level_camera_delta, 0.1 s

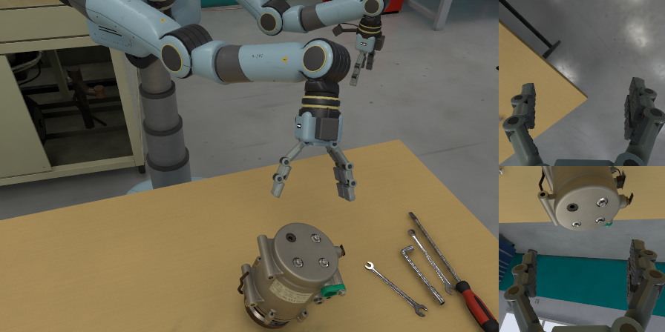R 112 501 496, -7 83 -55, 98 17 13, 104. L 350 623 1150, -1 100 0, 47 0 88, 104. Camera 824, 1 65 76, 100 -1 0

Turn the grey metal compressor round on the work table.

R500523500 L499528500501500500500
